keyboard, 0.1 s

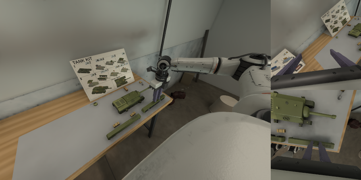R 144 458 423, 0 100 0, 78 0 63, 24. L -471 162 66, -23 66 71, 96 25 7, 128. Base. Camera 513, 0 67 75, 100 0 0

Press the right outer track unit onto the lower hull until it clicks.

R> a3 r21 q2 x3
